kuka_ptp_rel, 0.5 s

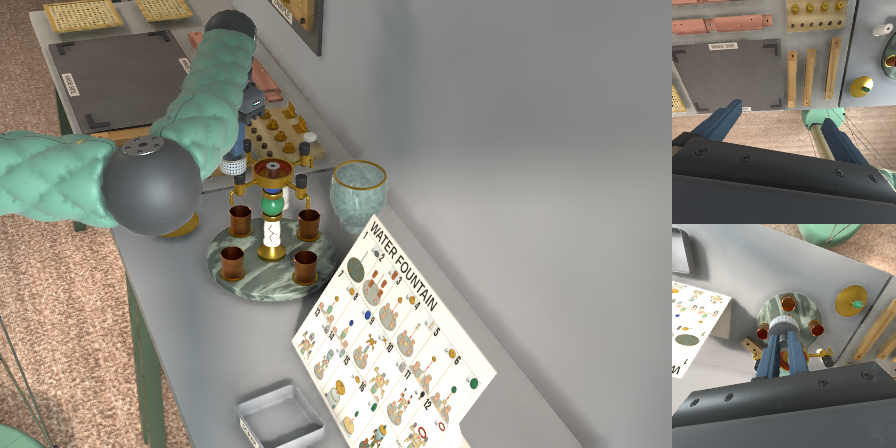R joints 102 31 -96 114 -81 85 37, 656 3 321, 0 0 -100, -72 70 0, 12. L joints -31 87 60 115 100 -116 25, 518 635 478, 0 0 -100, 0 -100 0, 110. Torso joints 719. Base. Camera 630 -1426 1185, 12 80 -58, 99 -11 5

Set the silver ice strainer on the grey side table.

R: PTP_REL {A1 -4.13, A2 5.38, A3 -5.99, A4 8.55, A5 -8.44, A6 -5.47, A7 23.17}
R: GRIP(0.0)
L: PTP_REL {A1 -0.03, A2 -0.02, A3 -0.03, A4 -0.08, A5 -0.05, A6 0.04, A7 -0.11}
